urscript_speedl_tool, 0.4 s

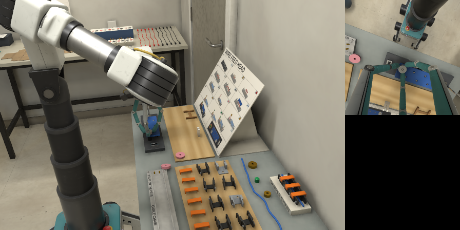R -127 660 1066, -1 100 0, 1 0 100, 23, tips 0 -17 199, 16 6 199, -17 11 199. Camera 715, -3 49 87, 100 5 0

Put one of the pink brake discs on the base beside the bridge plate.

speedl(in_tool([-0.078, -0.063, -0.056, 0.00, -0.02, 0.02]), a=5)
rq_move(190)
set_thumb([0.000, -0.028, 0.000])
set_index([0.023, 0.019, 0.000])
set_middle([-0.016, 0.009, 0.000])
